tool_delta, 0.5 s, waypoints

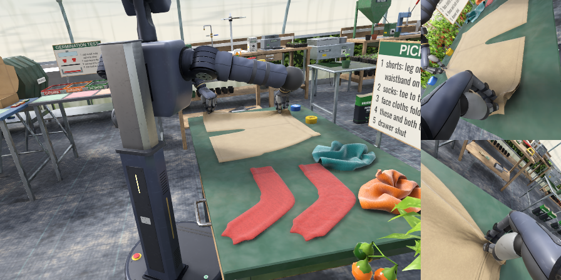R 340 466 1476, 0 100 0, 0 0 100, 1, tips 15 37 125, 21 54 126, 4 53 126, -13 49 122, -27 49 109. L -51 452 1537, 0 100 0, -71 0 70, 0, tips 15 -38 125, 22 -53 126, 5 -52 126, -13 -48 122, -28 -49 110. Base. Camera 1317, -3 38 92, 100 9 0

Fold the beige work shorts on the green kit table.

R499485463500500502499t506542477i498475488m501487493r500499499l500500500 L516479434t506460477i497524488m500513493r500500500l500499500 B500500500
